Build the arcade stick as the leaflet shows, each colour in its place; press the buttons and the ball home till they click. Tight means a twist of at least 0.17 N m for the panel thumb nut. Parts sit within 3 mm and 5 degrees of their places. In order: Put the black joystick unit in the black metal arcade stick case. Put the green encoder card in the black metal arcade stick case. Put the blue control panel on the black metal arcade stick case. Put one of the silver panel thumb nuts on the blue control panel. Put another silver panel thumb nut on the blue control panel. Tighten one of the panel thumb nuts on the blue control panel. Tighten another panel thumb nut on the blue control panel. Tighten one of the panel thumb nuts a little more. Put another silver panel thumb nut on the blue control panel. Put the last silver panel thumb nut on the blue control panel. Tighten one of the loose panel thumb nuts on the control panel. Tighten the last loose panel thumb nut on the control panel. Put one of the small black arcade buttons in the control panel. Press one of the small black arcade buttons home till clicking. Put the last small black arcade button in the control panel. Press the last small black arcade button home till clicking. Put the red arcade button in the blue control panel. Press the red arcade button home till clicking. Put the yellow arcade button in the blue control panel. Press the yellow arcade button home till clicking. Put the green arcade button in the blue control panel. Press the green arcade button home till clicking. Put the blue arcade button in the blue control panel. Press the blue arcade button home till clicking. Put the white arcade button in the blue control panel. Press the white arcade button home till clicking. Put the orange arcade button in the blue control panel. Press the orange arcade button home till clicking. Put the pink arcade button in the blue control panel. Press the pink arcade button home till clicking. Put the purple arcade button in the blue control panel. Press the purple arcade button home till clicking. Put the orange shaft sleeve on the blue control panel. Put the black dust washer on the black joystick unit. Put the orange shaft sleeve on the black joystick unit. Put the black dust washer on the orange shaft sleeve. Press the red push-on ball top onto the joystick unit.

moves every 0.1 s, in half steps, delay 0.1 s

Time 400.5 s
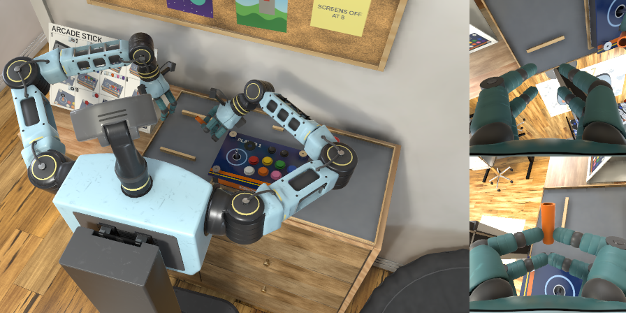C554 R472761465424565494515527595008t519489609i519513609m481506608r481494608e559726406 L443748474514598489576482438027t518522631i519478631m481478631r481522631e362701458

R460508507497502553500 L587474473463500456500e526528518
R472506504498502541500 L569478479471500464500e519520512
R483504501 L542486485482500476500e512516508
R490502499 Le503510503
R494500498500500506500 L508496494
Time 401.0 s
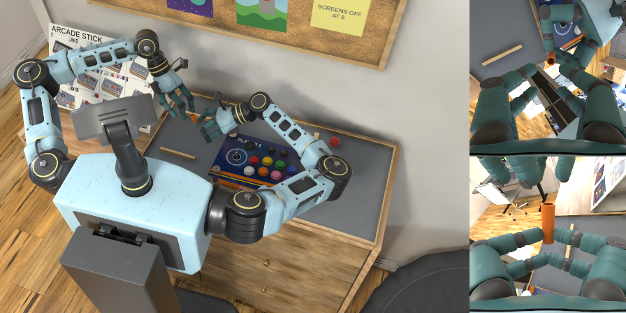C554 R466762466408540493507532595008t519489609i519513609m481506608r481494608e557737405 L458744470537588469568452444027t518522631i519478631m481478631r481522631e366705460

hold
hold
hold
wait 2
R499498496
R497498495 L497500497
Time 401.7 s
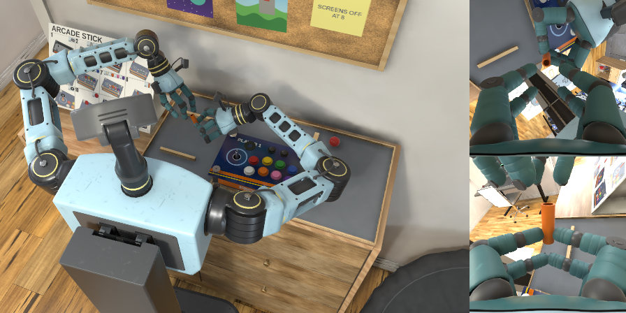C554 R465762466408538493506532595008t519489609i519513609m481506608r481494608e556738405 L458744469539587469567450445027t518522631i519478631m481478631r481522631e366706461

hold
hold
hold
L502508494
L505518491
L508526488
